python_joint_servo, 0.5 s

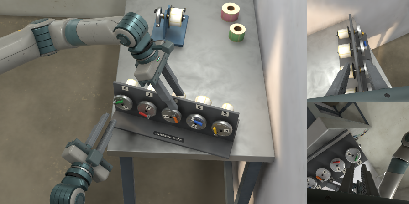R joints 40 0 -69 100 20 -22 60, 509 355 965, 29 96 0, -71 22 67, 18. L joints 55 56 -33 100 67 -89 12, 697 423 991, 48 -15 -87, -29 -96 0, 45. Torso joints 673. Camera 671 -434 2028, -3 63 -78, 100 5 0
right.servo_j([0.703, -0.002, -1.205, 1.749, 0.353, -0.392, 1.055])
right.gripper.move(0.018)
left.servo_j([0.963, 0.973, -0.575, 1.745, 1.173, -1.560, 0.205])
left.gripper.move(0.045)
torso.move(0.673)

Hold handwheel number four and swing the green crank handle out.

left.servo_j([1.051, 1.018, -0.562, 1.818, 1.259, -1.745, 0.507])
